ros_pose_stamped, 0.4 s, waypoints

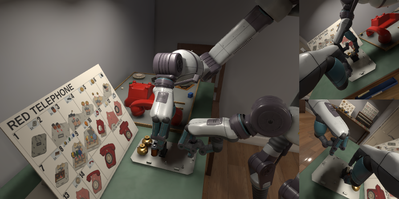R 680 -12 65, 2 4 -100, 62 79 5, 24, tips 21 28 153, 22 89 154, 9 54 92. L 624 79 61, 20 -17 -97, -75 60 -26, 0, tips 29 -54 100, 26 -59 153, 8 -54 93. Base. Camera 924 523 503, -31 -84 -44, -94 34 1
right_pose: {position: {x: 0.6798, y: -0.0123, z: 0.0649}, orientation: {x: 0.326, y: 0.945, z: 0.024, w: 0.002}}
right_gripper: {position: 0.0236}
right_thumb: {thumb_x: 0.0215, thumb_y: 0.0276, thumb_z: 0.1528}
right_index: {index_x: 0.0221, index_y: 0.0889, index_z: 0.1543}
right_middle: {middle_x: 0.0087, middle_y: 0.0544, middle_z: 0.0923}
left_pose: {position: {x: 0.6243, y: 0.0795, z: 0.0607}, orientation: {x: -0.429, y: 0.894, z: -0.119, w: 0.053}}
left_gripper: {position: 0.0000}
left_thumb: {thumb_x: 0.0295, thumb_y: -0.0536, thumb_z: 0.1001}
left_index: {index_x: 0.0260, index_y: -0.0590, index_z: 0.1534}
left_middle: {middle_x: 0.0084, middle_y: -0.0540, middle_z: 0.0933}
base: {forward: 0.0000, left: 0.0000, turn_left: 0.000}

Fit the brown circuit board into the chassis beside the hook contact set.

right_pose: {position: {x: 0.6803, y: -0.0120, z: 0.0677}, orientation: {x: 0.326, y: 0.945, z: 0.025, w: 0.001}}
right_gripper: {position: 0.0239}
right_thumb: {thumb_x: 0.0212, thumb_y: 0.0274, thumb_z: 0.1528}
right_index: {index_x: 0.0217, index_y: 0.0888, index_z: 0.1543}
right_middle: {middle_x: 0.0086, middle_y: 0.0546, middle_z: 0.0926}
left_pose: {position: {x: 0.6243, y: 0.0795, z: 0.0602}, orientation: {x: -0.429, y: 0.894, z: -0.119, w: 0.053}}
left_thumb: {thumb_x: 0.0296, thumb_y: -0.0551, thumb_z: 0.1001}
left_index: {index_x: 0.0255, index_y: -0.0598, index_z: 0.1536}
left_middle: {middle_x: 0.0083, middle_y: -0.0540, middle_z: 0.0932}
base: {forward: 0.0000, left: 0.0002, turn_left: 0.000}
